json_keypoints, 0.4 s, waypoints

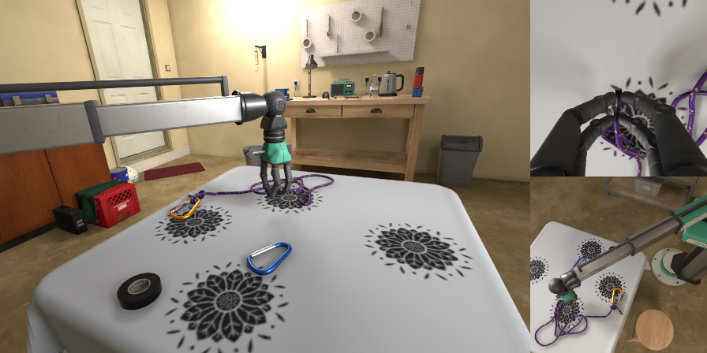R 672 821 770, -1 0 -100, -81 59 1, 4, tips 18 -10 148, 18 11 148, -18 7 147, -18 -14 147. Camera 959 167 1072, -41 84 -34, 90 42 -5
{"arm": {"points": [672.6, 820.3, 890.4, 681.7, 813.6, 770.3, 662.2, 827.8, 770.5], "thumb": [18.3, -9.6, 147.6], "index": [18.4, 10.6, 147.5], "middle": [-18.4, 6.8, 147.3], "ring": [-18.4, -13.8, 146.9]}}

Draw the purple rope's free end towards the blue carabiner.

{"arm": {"points": [741.2, 746.5, 890.4, 749.8, 740.8, 770.4, 733.4, 752.3, 770.4], "thumb": [18.3, 3.1, 141.8], "index": [18.4, -7.0, 139.8], "middle": [-18.4, -9.1, 139.6], "ring": [-18.4, 1.2, 140.3]}}
